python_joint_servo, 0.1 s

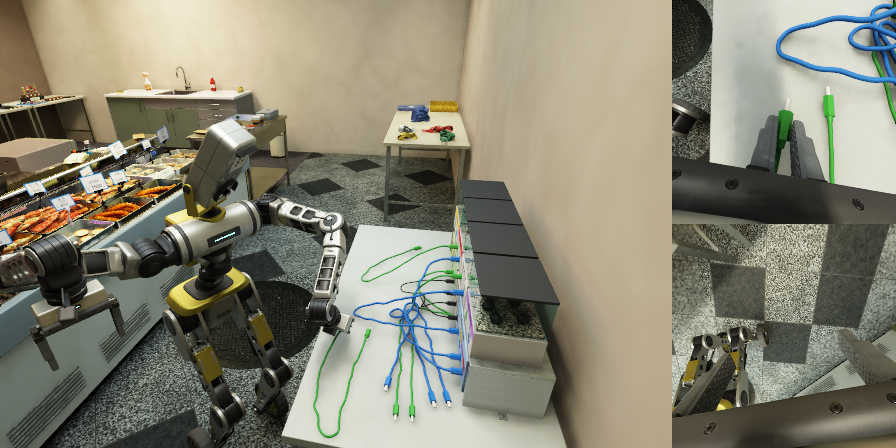R joints 165 69 -138 87 -69 115 -168, 350 -460 362, 0 0 -100, 0 -100 0, 110. L joints 93 11 -118 74 -89 103 165, 460 170 56, -16 61 -77, 97 24 0, 14. Torso joints 378. Base. Camera 1105 -544 911, -61 65 -45, 74 68 -2
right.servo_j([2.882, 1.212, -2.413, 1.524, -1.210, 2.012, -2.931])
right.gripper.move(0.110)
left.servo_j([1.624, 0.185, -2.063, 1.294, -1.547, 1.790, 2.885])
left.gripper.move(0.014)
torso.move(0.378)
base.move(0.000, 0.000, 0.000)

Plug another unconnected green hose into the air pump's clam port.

right.servo_j([2.884, 1.212, -2.412, 1.526, -1.209, 2.013, -2.928])
left.servo_j([1.665, 0.192, -2.038, 1.492, -1.577, 1.758, 2.919])
left.gripper.move(0.000)
